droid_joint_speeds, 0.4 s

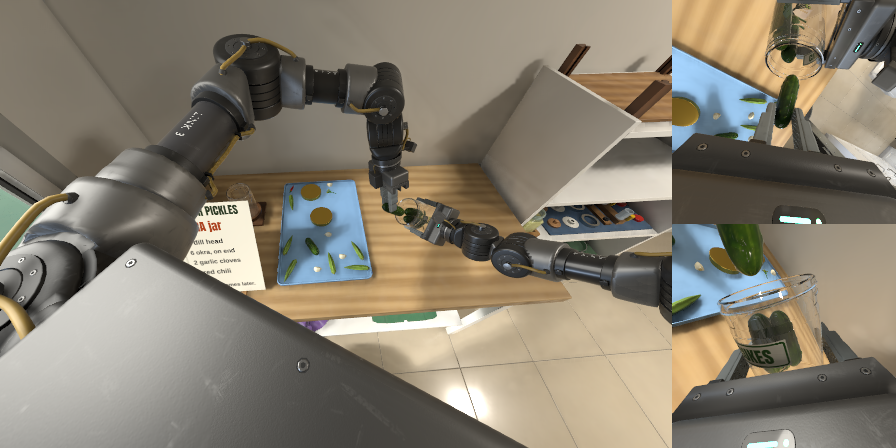R joints 80 22 -126 86 16 -9 -145, 634 1 161, 48 77 -42, 70 -5 71, 83. L joints 97 18 -102 86 -68 17 -59, 555 80 252, -8 -27 -96, -63 -73 26, 24. Torso joints 882. Base. Head 26 53. Camera 116 33 719, 54 26 -80, 43 -90 0

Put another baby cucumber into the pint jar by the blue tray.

[0.00, 0.00, 0.00, 0.02, 0.00, -0.01, 0.00, 0.36, -0.10, -0.24, -0.07, -0.39, 0.08, 0.06, -0.17, 0.84, 0.000, 0.000, 0.000, 0.000, 0.00, 0.00]
